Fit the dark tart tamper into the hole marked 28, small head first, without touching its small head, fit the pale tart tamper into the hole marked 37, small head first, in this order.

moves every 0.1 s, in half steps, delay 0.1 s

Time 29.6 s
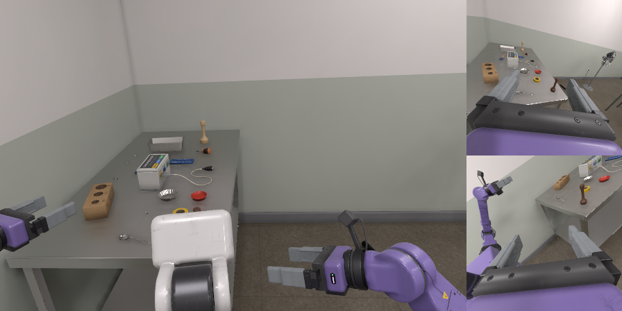C521 R517606372416529546553526581094e619648321 L393585405541507591591496459094e351643302

hold
R500496500 L500496500
R500484500e500484500 L500484500e500484500
R500466500e500466500 L500466500e500466500
R500448500e501448502 L500448500e500448500
R500434500e500436504 L500434500e500438504
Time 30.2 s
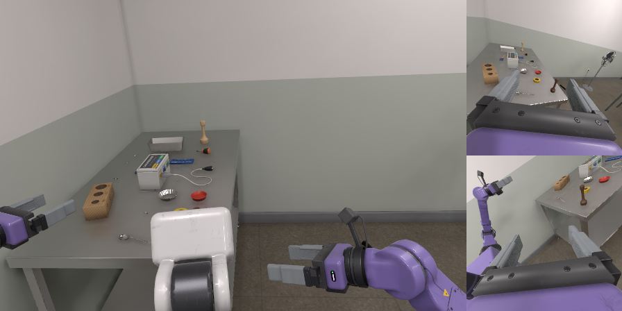C521 R517604372416529546553526581094e619646321 L393583405541507591591496459094e351641303

R500436500e500438504 L500436500e500440504
R500440500e499442503 L500440500e500444504
R500448500e500448500 L500448500e500448500
R500448500e500448500 L500448500e500448500
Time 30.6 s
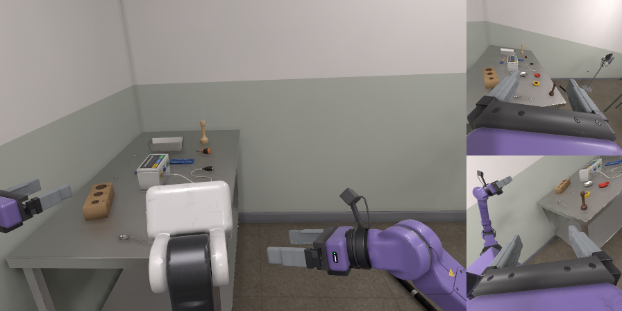C521 R517594372416529546553526581094e619636322 L393573405541507591591496459094e351632303

R500450500e500450500 L500448500e499448498
R500448500e500450500 L500448500e499448498
R500452500e500452496 L500452500e500450496
R500462500e501460493 L502464499e499460494
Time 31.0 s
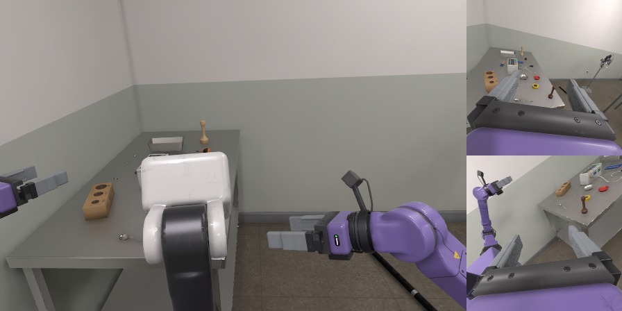C521 R517584372416529546553526581094e619625322 L393563405541507591591496459094e351621303

hold
L500492500
hold
hold
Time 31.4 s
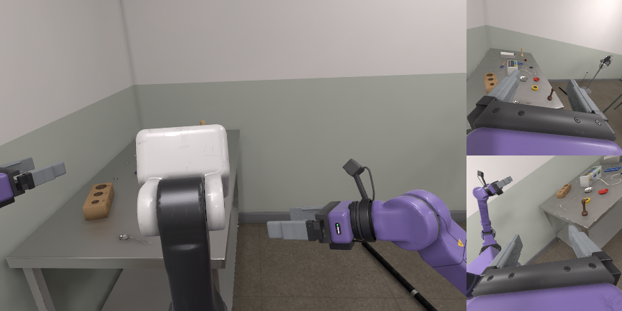C521 R517581372416529546553526581094e619622321 L393560405541507591591496459094e351618302

hold
hold
R491512518499502498500
R479524539499504494493
R464544567499506489500 L500500500
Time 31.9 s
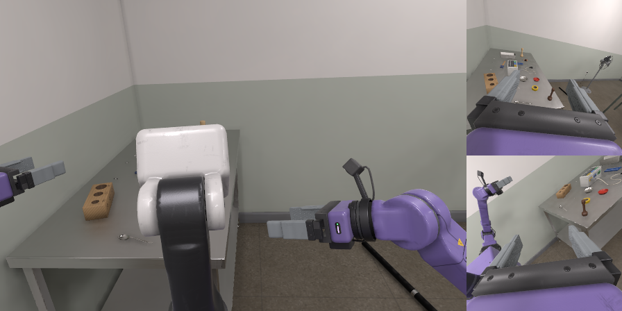C521 R517581373416529546553526581094e619622321 L393559405541507591591496459094e351618302

R454558588498508487496
R445566601498510487500
R443572606499512485495
R443572609499512485500
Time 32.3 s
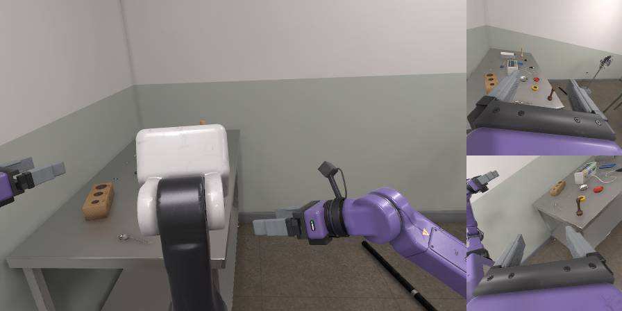C521 R511589385420535549558523578083e618615327 L393560405541507591591496459094e351618302

R441574610499512485495
R442574612499512485500
R442574612499512485496
R442574612499512485500
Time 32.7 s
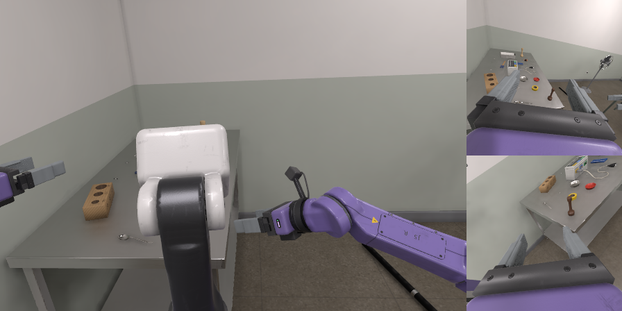C521 R501600403426542553564519574073e614604340 L393559405541507591591496459094e351618302

R442574612499512485495
R442574612499512485500
R442572612499512485496
R442572612501512484500
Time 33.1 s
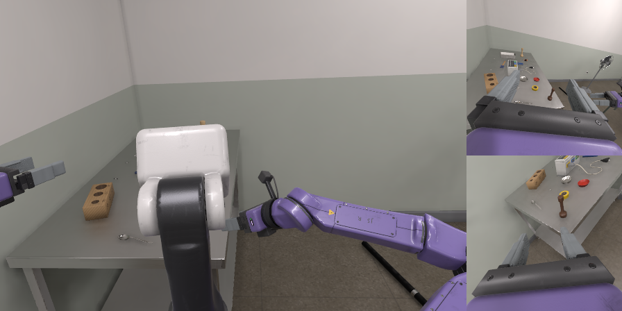C521 R492612421434549557570514570064e604594355 L393559405541507591591496459094e351618302

R442572612501512484495
R443572611499512485500
R443572609499512485496
R443570606499512485500
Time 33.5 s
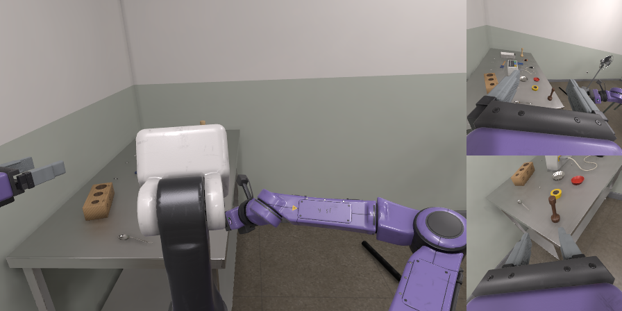C521 R482624439442555560575508565055e589590369 L393559405541507591591496459094e351618302

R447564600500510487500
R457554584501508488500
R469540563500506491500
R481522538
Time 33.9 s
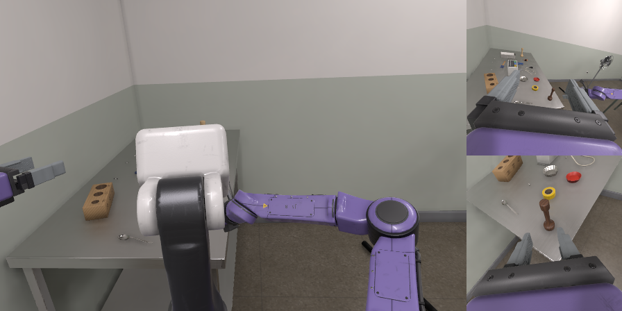C521 R474635455450560563579502561051e573591379 L392560405541507591591496459094e351618302

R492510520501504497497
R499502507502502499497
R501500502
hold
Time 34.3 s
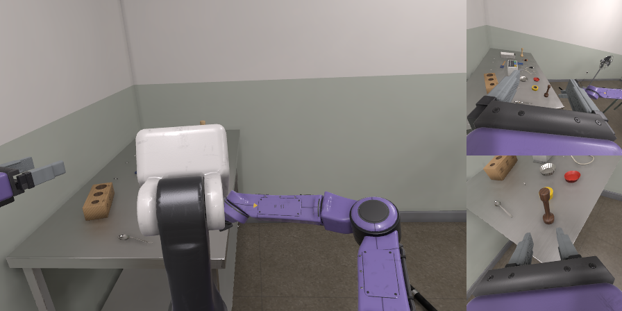C521 R471638460453561564580500560048e568592382 L393560405541507591591496459094e351618302

hold
hold
R495496521
R486496543501500502500
R472504570
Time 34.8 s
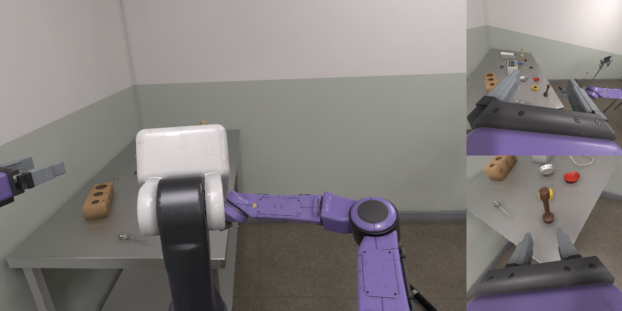C521 R471637462453561564580500560048e568592382 L393559405541507591591496459094e351618302

R459518588
R449538595
R444558590
R445564579
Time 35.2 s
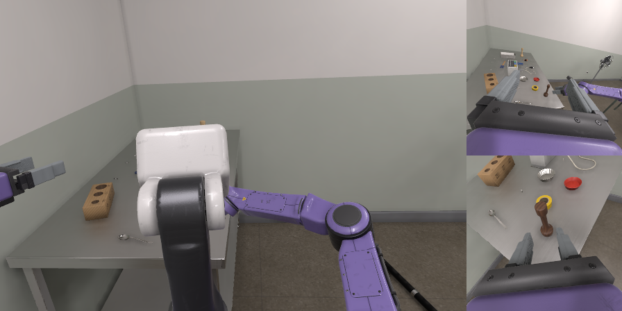C521 R465641475452561564580500560048e557597386 L393559405541507591591496459094e351618302

R451562567
R463548552
R471536537
R484522521
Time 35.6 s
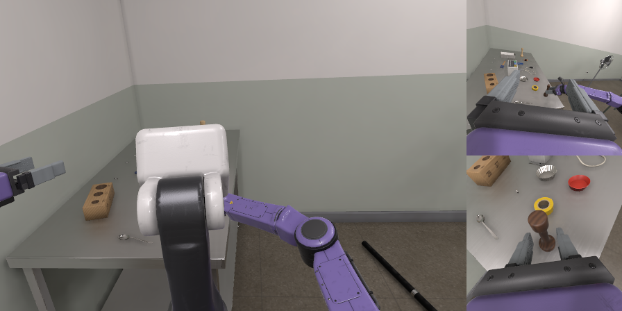C521 R457650486452561564580500560048e542608390 L392560405541507591591496459094e351618302

hold
hold
hold
hold
R501500502500500500460
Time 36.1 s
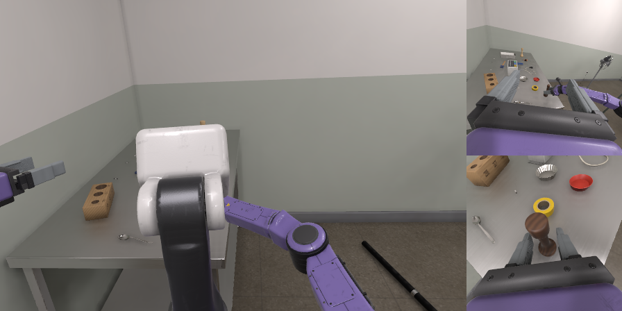C521 R455652488452560564580500560048e537612390 L393559405541507591591496459094e351618302

R500500500500500500460
R500500500500500500464
hold
hold
hold
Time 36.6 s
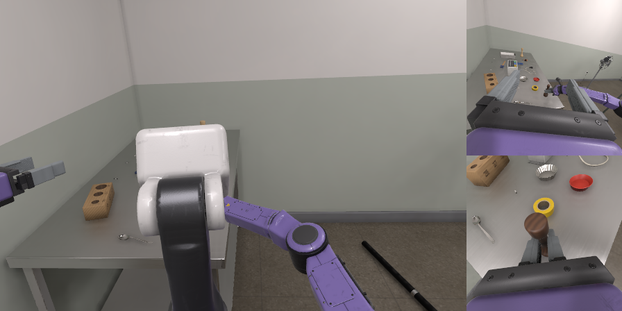C521 R455652488452560564580500560018e537612390 L393559405541507591591496459094e351618302

R500474500496502502500 L510504502495498494500
R502446499494506505500 L519510506488494488497
R504412494487512511500 L532518511479490479500
R507396487483518515500 L543524514473486473500
R512406474477522521500 L551528517469486469500
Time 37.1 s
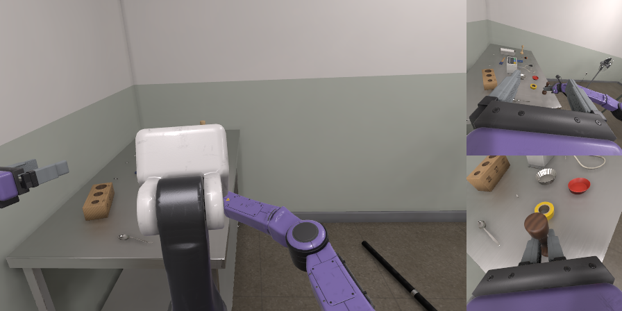C521 R455646488453561564582504557018e537609389 L395561406540510591592489461091e351617303

R516428465472526525500 L554530518468484467496
R519454457469528527500 L554532518465484466500
R522468454470528529500 L555532517465484466500
R522474451470528529500 L555532517465484466500
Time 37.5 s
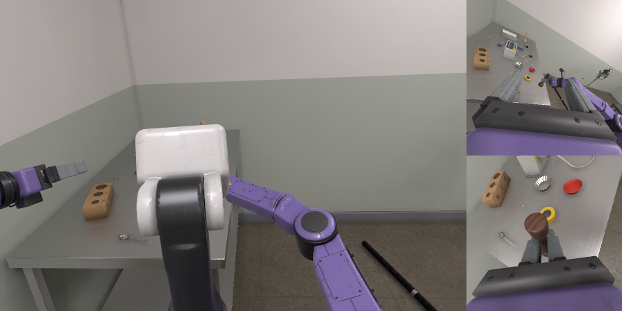C521 R458633483453564561587522544018e541601388 L403566409535520592590466473087e351612307

R522476449467528528500 L555532515465484466496
R522476449467528528500 L555532515466484468500
R520478450467528528500 L555532515468484467500
R521478452467528528500 L557530516467484465500
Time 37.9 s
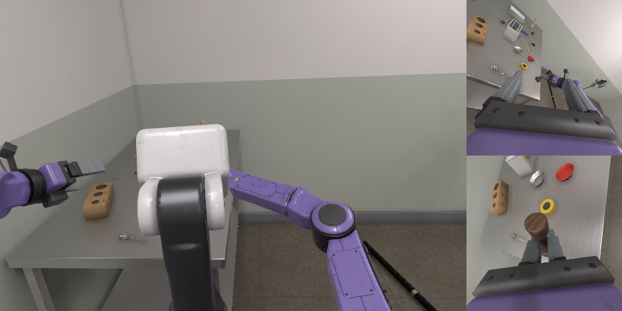C521 R461629475452566558588542524018e549596387 L412571412531531590583446490083e352606312

R522476451467528528500 L557530516465484466496
R522476451467528528500 L556530514465484466500
R522476449469528527500 L556530514465484466500
R520476450469528527500 L556530514465484466500
